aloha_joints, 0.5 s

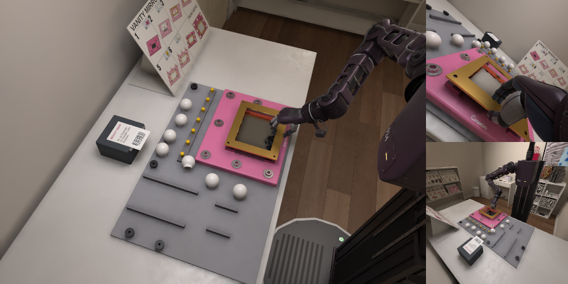R joints 21 66 -75 134 -10 -65 89, 338 -186 67, 11 4 -99, 99 0 11, 20, tips 12 24 104, 19 56 105, 5 56 106, -9 36 47, -18 35 43. Torso joints 751. Base. Camera 369 517 943, 15 -55 -82, -95 -32 4
[0.362, 1.150, -1.309, 2.341, -0.168, -1.135, 1.555, 0.25, 0.012, 0.024, 0.104, 0.019, 0.056, 0.105, 0.005, 0.056, 0.106, -0.009, 0.036, 0.047, -0.018, 0.035, 0.043, 0.751, 0.000, 0.000, 0.000]

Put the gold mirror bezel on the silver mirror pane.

[0.374, 1.141, -1.354, 2.314, -0.215, -1.124, 1.590, 0.07, 0.016, 0.050, 0.093, 0.017, 0.039, 0.099, 0.005, 0.041, 0.099, -0.009, 0.035, 0.047, -0.018, 0.035, 0.043, 0.751, 0.000, 0.000, 0.000]
